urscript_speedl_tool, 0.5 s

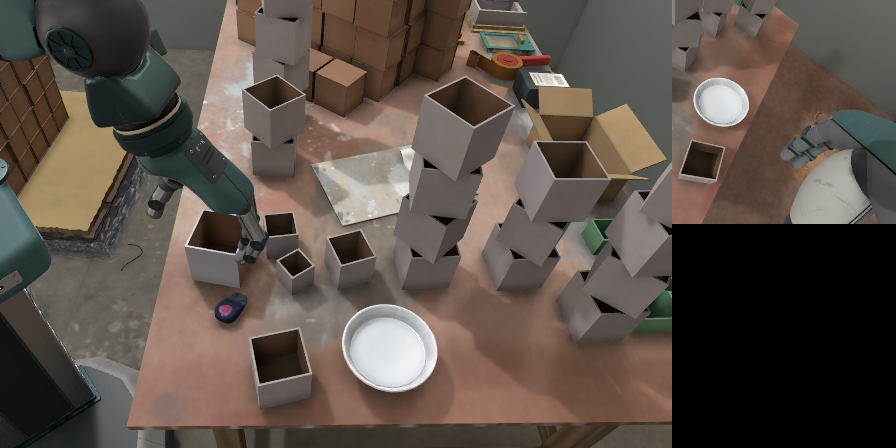R -114 419 360, -30 95 9, 93 31 -20, 87, tips 15 -4 124, 21 97 125, 4 99 125. Base. Camera 1709, 6 74 67, 100 -8 0

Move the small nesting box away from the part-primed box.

speedl(in_tool([0.164, 0.038, 0.166, -0.14, 0.02, -0.21]), a=5)
rq_move(27)
set_thumb([0.000, -0.002, -0.002])
set_index([0.000, 0.001, 0.000])
set_middle([0.000, -0.007, 0.000])
set_base([0.000, 0.000, 0.000])
